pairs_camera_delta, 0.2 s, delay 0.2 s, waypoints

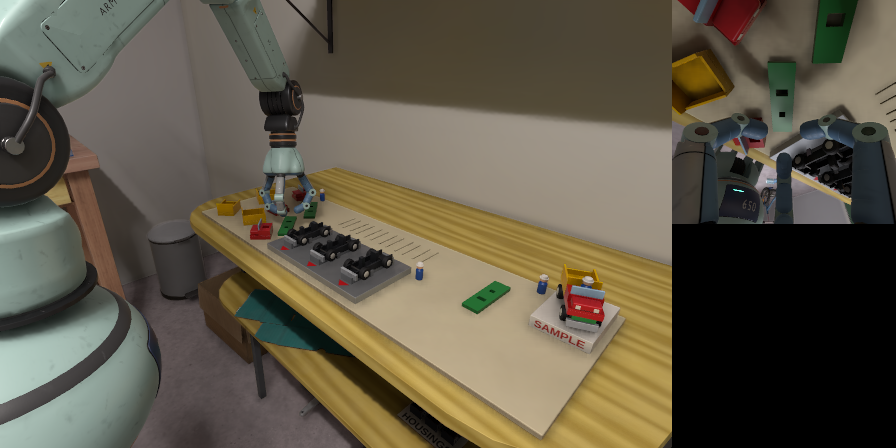R -114 -22 872, 1 98 20, 84 10 -54, 39, tips 0 -28 133, 23 14 133, -23 14 133. Base. Camera 384, -2 -91 -41

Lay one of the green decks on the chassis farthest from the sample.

position x=-2 y=+32 z=+13 rotation rx=-0.1 ry=+0.7 rz=+0.4 grip=+1 thumb thumb_x=+0 thumb_y=-1 thumb_z=+0 index index_x=+0 index_y=+0 index_z=+0 middle middle_x=+0 middle_y=+0 middle_z=+0 | base forward=+0 left=+0 turn_left=+0.0
